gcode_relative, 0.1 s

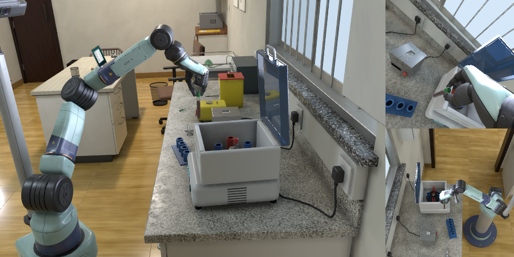R 169 543 297, 0 0 -100, 65 76 1, 3, tips 15 34 124, 16 59 125, 7 45 63, -10 42 56, -22 42 51. Camera 1037 -322 666, -67 64 -38, 70 71 -5

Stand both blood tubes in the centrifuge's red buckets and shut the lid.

G91 G1 X21.7 Y-1.0 Z8.0 A0.0 B0.0 C0.0 S0.0
